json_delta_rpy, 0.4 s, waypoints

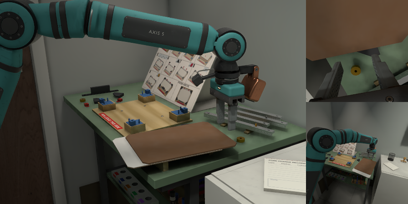R 755 -419 864, 0 0 -100, 25 97 0, 50. Base. Camera 58 -1116 1258, 52 80 -32, 83 -56 -5

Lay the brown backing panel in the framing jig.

{"arm": {"position": {"x": 0.1, "y": 0.6, "z": -16.6}}, "base": {"forward": -0.2, "left": 0.0, "turn_left": 0.0}}
